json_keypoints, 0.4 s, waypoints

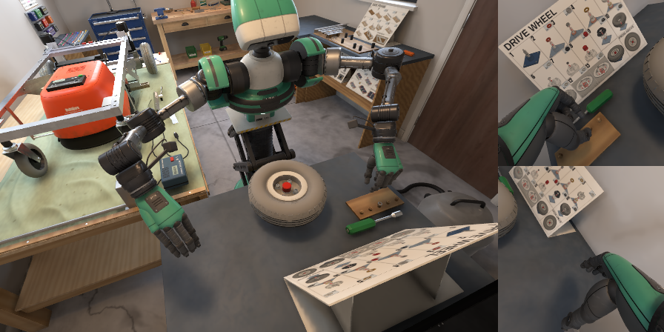R 583 -436 194, 0 0 -100, 89 46 0, 95, tips 15 -8 124, 21 102 126, 4 102 125, -12 103 122, -27 100 104. L 590 143 113, 0 -15 -99, -97 26 -4, 10, tips 15 -29 124, 16 -64 126, 6 -44 74, -10 -40 66, -22 -39 60. Base. Camera 939 -349 690, -70 20 -69, 34 94 -7
{"right": {"points": [583.1, -435.8, 313.8, 532.3, -462.3, 193.6, 634.5, -409.1, 194.0], "thumb": [15.1, -8.4, 123.9], "index": [20.8, 101.8, 125.5], "middle": [4.1, 101.8, 125.2], "ring": [-12.3, 102.7, 121.6], "little": [-27.5, 100.5, 104.4]}, "left": {"points": [590.2, 161.5, 231.5, 575.9, 147.0, 112.3, 605.0, 139.3, 113.5], "thumb": [15.2, -29.0, 124.4], "index": [15.5, -64.2, 125.7], "middle": [6.4, -43.8, 74.4], "ring": [-10.1, -40.0, 65.7], "little": [-21.8, -38.7, 59.7]}, "base": [0.0, 0.0, 0.000]}

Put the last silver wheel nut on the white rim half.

{"right": {"points": [583.2, -435.9, 313.7, 532.0, -462.6, 193.5, 634.9, -409.0, 193.8], "thumb": [14.8, -9.4, 124.2], "index": [20.9, 102.4, 124.9], "middle": [4.1, 101.6, 125.2], "little": [-27.8, 101.9, 103.6]}, "left": {"points": [625.8, 216.1, 177.5, 605.0, 199.2, 59.6, 630.9, 184.0, 61.0], "thumb": [15.3, -29.4, 124.4], "index": [15.4, -64.5, 125.7], "middle": [6.3, -42.9, 73.8], "ring": [-10.2, -39.9, 65.7], "little": [-21.5, -38.7, 59.7]}}
